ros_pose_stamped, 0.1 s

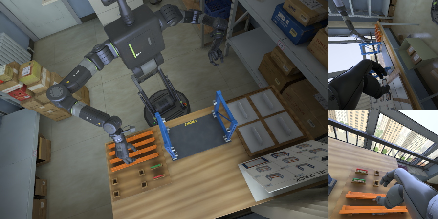R 535 -372 155, 11 18 -98, 82 -57 -1, 34, tips 15 23 125, 24 71 126, 7 72 126, -10 41 66, -22 40 59. L 338 359 174, 77 0 -64, 0 100 0, 24, tips 15 -27 124, 24 -67 125, 6 -66 125, -10 -40 66, -21 -39 60. Base. Camera 886 -177 1069, -47 8 -88, 51 84 -19
right_pose: {position: {x: 0.5350, y: -0.3721, z: 0.1551}, orientation: {x: -0.882, y: -0.458, z: -0.092, w: 0.053}}
right_gripper: {position: 0.0337}
right_thumb: {thumb_x: 0.0149, thumb_y: 0.0227, thumb_z: 0.1247}
right_index: {index_x: 0.0236, index_y: 0.0712, index_z: 0.1256}
right_middle: {middle_x: 0.0067, middle_y: 0.0717, middle_z: 0.1257}
right_ring: {ring_x: -0.0098, ring_y: 0.0406, ring_z: 0.0657}
right_little: {little_x: -0.0217, little_y: 0.0395, little_z: 0.0593}
left_pose: {position: {x: 0.3384, y: 0.3591, z: 0.1736}, orientation: {x: -0.002, y: 0.906, z: 0.000, w: 0.423}}
left_gripper: {position: 0.0239}
left_thumb: {thumb_x: 0.0150, thumb_y: -0.0274, thumb_z: 0.1242}
left_index: {index_x: 0.0237, index_y: -0.0667, index_z: 0.1253}
left_middle: {middle_x: 0.0061, middle_y: -0.0660, middle_z: 0.1250}
left_ring: {ring_x: -0.0098, ring_y: -0.0401, ring_z: 0.0663}
left_little: {little_x: -0.0212, little_y: -0.0389, little_z: 0.0599}
base: {forward: 0.0000, left: 0.0000, turn_left: 0.000}

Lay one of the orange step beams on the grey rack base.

right_pose: {position: {x: 0.5330, y: -0.3998, z: 0.1062}, orientation: {x: -0.827, y: -0.554, z: -0.079, w: 0.055}}
right_thumb: {thumb_x: 0.0147, thumb_y: 0.0228, thumb_z: 0.1247}
right_index: {index_x: 0.0236, index_y: 0.0715, index_z: 0.1256}
right_middle: {middle_x: 0.0067, middle_y: 0.0718, middle_z: 0.1256}
right_ring: {ring_x: -0.0098, ring_y: 0.0406, ring_z: 0.0656}
right_little: {little_x: -0.0213, little_y: 0.0395, little_z: 0.0586}
left_pose: {position: {x: 0.3385, y: 0.3590, z: 0.1737}, orientation: {x: -0.002, y: 0.906, z: 0.001, w: 0.423}}
left_gripper: {position: 0.0236}
left_thumb: {thumb_x: 0.0152, thumb_y: -0.0277, thumb_z: 0.1245}
left_index: {index_x: 0.0234, index_y: -0.0665, index_z: 0.1254}
left_middle: {middle_x: 0.0068, middle_y: -0.0660, middle_z: 0.1254}
left_ring: {ring_x: -0.0106, ring_y: -0.0402, ring_z: 0.0664}
left_little: {little_x: -0.0206, little_y: -0.0389, little_z: 0.0599}
base: {forward: 0.0001, left: 0.0001, turn_left: 0.000}
